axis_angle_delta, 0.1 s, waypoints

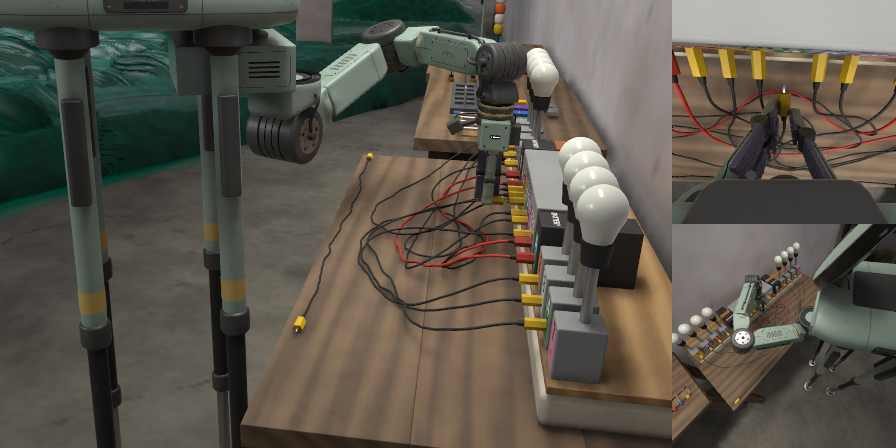R 585 -135 109, 0 1 -100, -38 -93 -1, 14. Base. Camera -55 -1389 588, 25 90 -37, 97 -26 2

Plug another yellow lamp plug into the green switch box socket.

position: 0.7 -0.7 -0.8; rotation: -0.04 0.07 -1.00 1.5; gripper: 0.0
base: 0.0 0.0 0.0
